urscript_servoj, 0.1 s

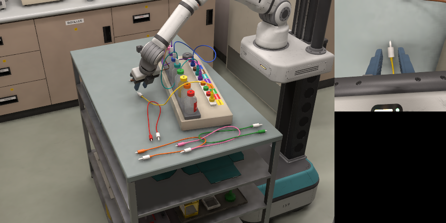R joints -13 55 75 -37 56 -64, 720 34 57, 9 -49 -87, -99 -17 -1, 30. Torso joints 578. Base. Camera 1173 1487 924, -30 -78 -55, -92 38 -3
servoj([-0.2190, 0.9678, 1.3176, -0.6414, 0.9792, -1.1207])
rq_move(186)
set_torso([0.578])
set_base([0.000, 0.000, 0.0000])

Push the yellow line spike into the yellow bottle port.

servoj([-0.2190, 1.0085, 1.3132, -0.6556, 0.9513, -1.0956])
